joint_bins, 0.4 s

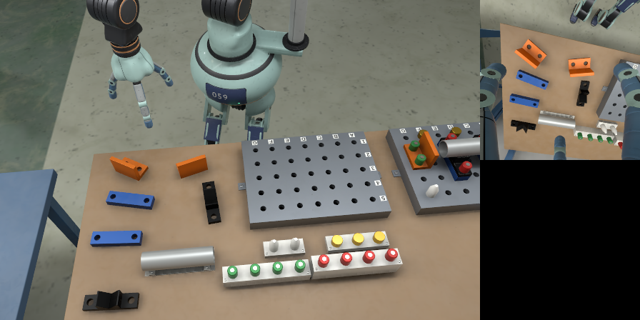R joints 15 4 106 2 63 -106, 397 -106 291, 0 0 -100, 0 100 0, 142, tips 0 -82 147, 71 41 147, -71 41 147. Torso joints 282. Base. Camera 996 302 961, -57 -16 -81, -23 97 -3

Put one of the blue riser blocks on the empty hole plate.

128 127 129 128 128 128 255 128 128 128 128 128 128 128 128 128 128 202 112 172
